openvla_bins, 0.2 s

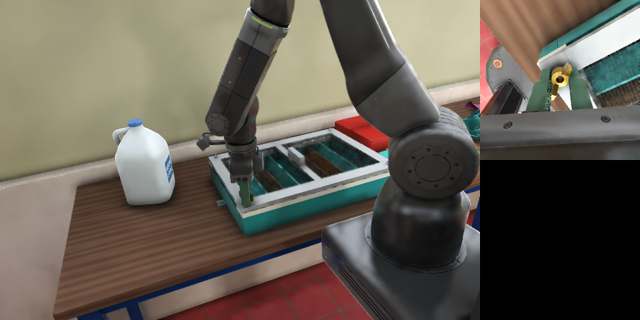R 16 89 796, 9 89 45, 11 -46 88, 19. Base. Camera 533, -9 -89 -45

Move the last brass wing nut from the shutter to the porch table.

128 128 128 128 128 128 0 128 128 128
